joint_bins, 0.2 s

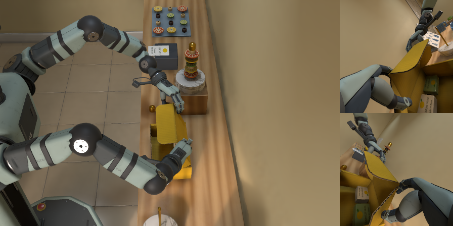R joints 114 -6 -28 67 -74 15 -12, 629 -63 165, 12 50 -86, 63 63 45, 55, tips 12 6 105, 20 73 106, 5 73 105, -8 34 55. L joints 122 11 -14 81 -64 2 -28, 614 137 167, 17 -49 -86, -68 57 -46, 55, tips 13 -5 105, 20 -73 105, 5 -73 106, -8 -34 55. Torso joints 740. Base. Camera 542 -844 1219, 4 68 -74, 100 -6 0

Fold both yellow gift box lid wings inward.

132 132 128 134 128 130 131 171 128 128 128 128 127 128 128 127 128 128 128 128 133 128 129 136 132 134 132 185 128 130 128 128 127 128 128 127 128 128 128 128 128 128 128 128
